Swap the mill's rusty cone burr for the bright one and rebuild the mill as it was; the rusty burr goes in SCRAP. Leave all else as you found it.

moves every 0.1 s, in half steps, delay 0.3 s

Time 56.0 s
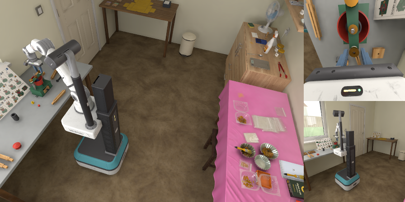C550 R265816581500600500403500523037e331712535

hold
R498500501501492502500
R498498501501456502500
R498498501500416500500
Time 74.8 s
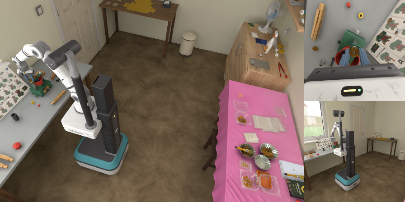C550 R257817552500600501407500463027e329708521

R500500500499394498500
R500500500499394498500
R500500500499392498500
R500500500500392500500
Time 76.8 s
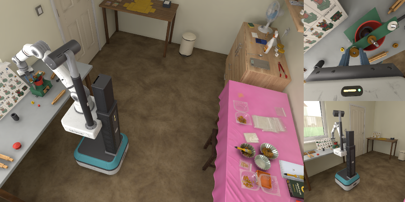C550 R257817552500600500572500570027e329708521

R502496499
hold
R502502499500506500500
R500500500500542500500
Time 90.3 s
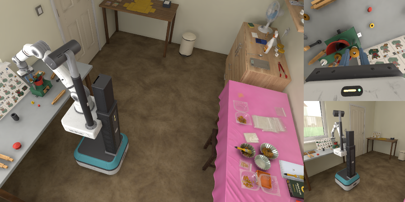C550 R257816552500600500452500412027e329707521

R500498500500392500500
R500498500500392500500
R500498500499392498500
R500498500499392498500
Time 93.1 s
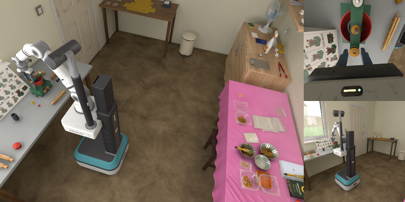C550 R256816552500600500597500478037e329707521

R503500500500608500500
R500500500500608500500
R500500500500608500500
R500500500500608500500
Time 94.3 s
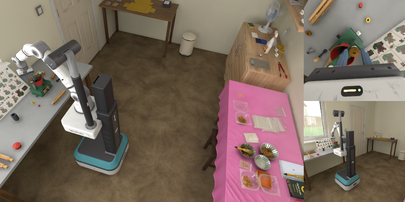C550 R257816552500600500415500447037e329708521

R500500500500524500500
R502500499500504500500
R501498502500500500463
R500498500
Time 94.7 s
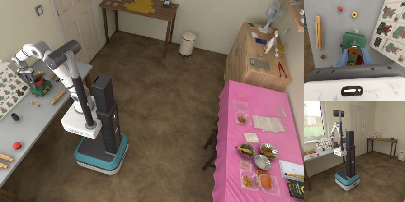C550 R256816552500600500400500502037e329708521

hold
hold
R500500500500492500500
R500500500500456500500
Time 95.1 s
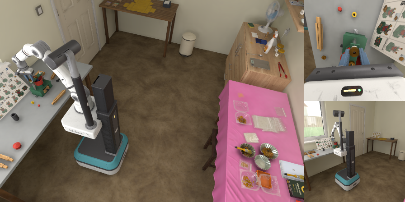C550 R257816552500600500400500502027e329708521

R500500500500418500500
R500500500500398500500
R500500500500392500500
R500500500500392500500
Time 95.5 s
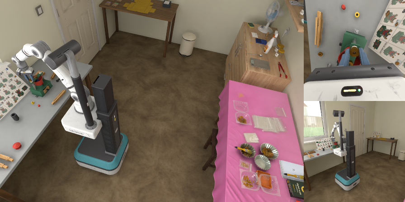C550 R257816552500600500402500481027e329707521

R500500500499392498500
R500500500499392498500
R500500500500392500500
R500500500500392500500
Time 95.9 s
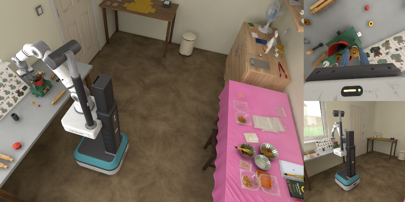C550 R257816552500600501443501418027e329707521

R500500500499392498500
R500500500499392498500
R500500500499392498500
R500500500499392498500
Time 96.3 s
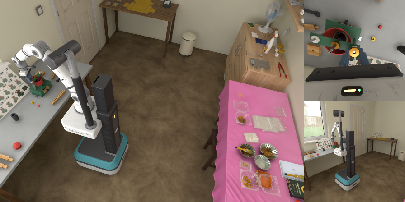C550 R257816552500600501518501402027e329707521

R500500500499392498500
R500498500499392498500
R500498500499392498500
R500496500499392498500
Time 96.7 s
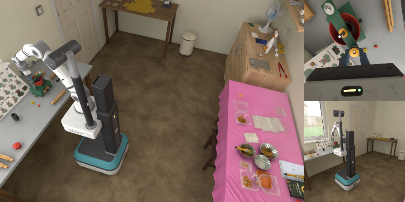C550 R257816552500600501583501444027e329707521

R500496500499392498500
R500496500499392498500
R500496500499400498500
R500498500500436500500
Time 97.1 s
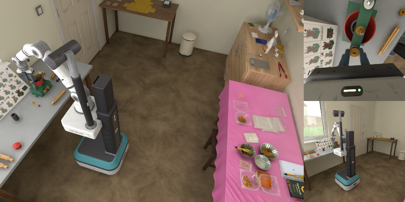C550 R257816552499600501598500519027e329707521

R500498500500476500500
hold
hold
R502482499500508500500
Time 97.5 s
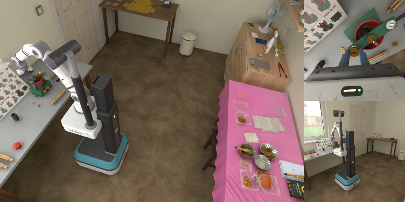C550 R257815552500600500572500569027e329707521

R504466495500522500500
R506466485500554500500
R512480476500584500500
R513494470500598500500
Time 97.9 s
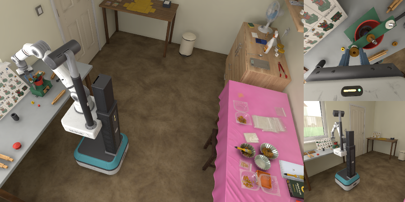C550 R257813552500600500575500566027e329707520

R513502470500600500500
R513510473502602499500
R514516472502602499500
R513522470500602500500
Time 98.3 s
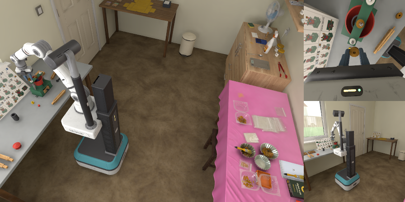C550 R259809547500600500599500513027e333704518

R514528472500602500500
R513538473500602500500
R514548472500602500500
R513562470500602500500
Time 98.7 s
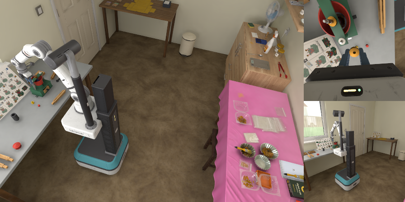C550 R262813541500600500582500442027e334703515

R513576473500598500500
R511592477500584500500
R509600481500568500500
R508604487500548500500
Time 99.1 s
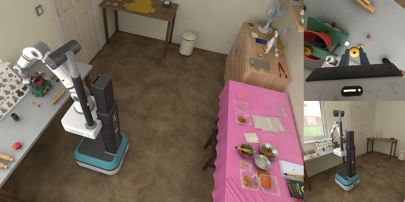C550 R265825535500600500521500402027e332704514

R504602492500530500500
R502590496500514500500
R500574500
R501548502
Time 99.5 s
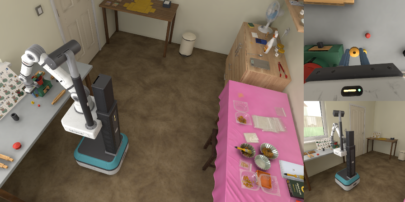C550 R266846532501600500477500403027e321712516

R501528502
R500512500
hold
hold
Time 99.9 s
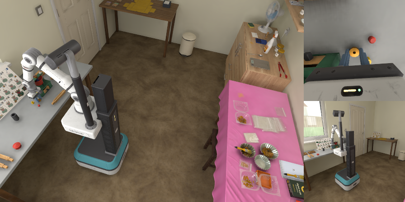C550 R266860532501600500473500404027e312721518

R500504500501500502510
hold
hold
hold
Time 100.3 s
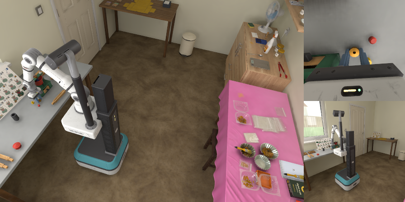C550 R266861532501600500473500404027e311722519

hold
hold
hold
hold
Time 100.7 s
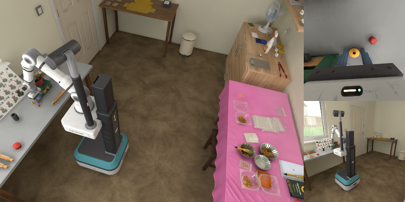C550 R266862532500600500473500404037e311722519

R500480500
R500456500
R501426502
R501408504
R500398510
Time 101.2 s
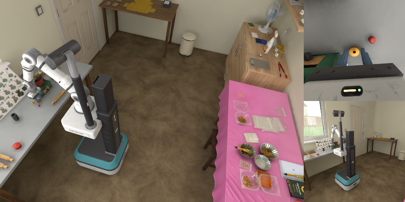C550 R266859532500600500473500404037e312721518

R500398517
R500398527
R499400536
R499406546
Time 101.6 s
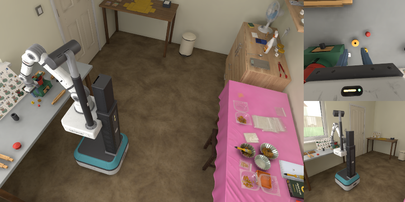C550 R266839533500600500473500404037e322711516

R499412556
R497422567
R497432577
R497446587
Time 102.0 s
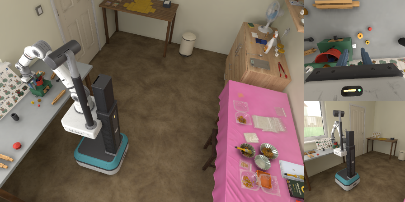C550 R266819541500600500473500404037e334703515

R499460596
R498480601
R498502601
R497534587
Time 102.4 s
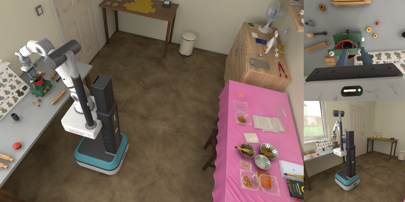C550 R265805558500600500474500404037e338702520

R497558567
R499564538
R501556514
R500540500
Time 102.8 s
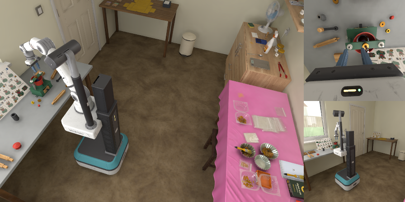C550 R265808578500600500474500404037e335707530

R500524497
R499512498
hold
R500500500
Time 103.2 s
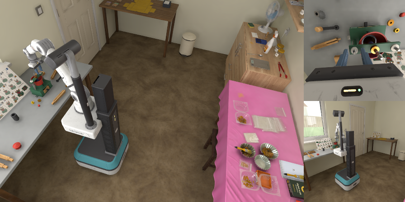C550 R265819581500600500473500404037e330712535

R500500500500500500463
hold
hold
hold
hold
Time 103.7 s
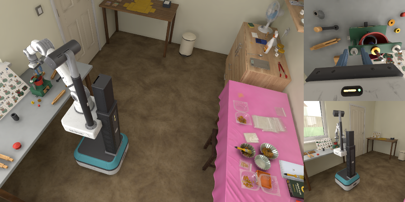C550 R265819581500600500473500404037e330713535

hold
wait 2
R502478499
R506454501
R532438509
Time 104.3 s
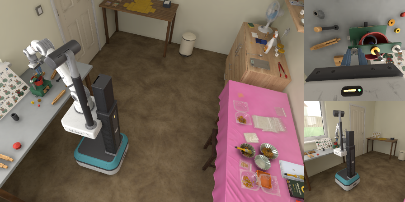C550 R265819581500600500473500404019e330713535

R561442519
R587464527
R601492532
R607518533
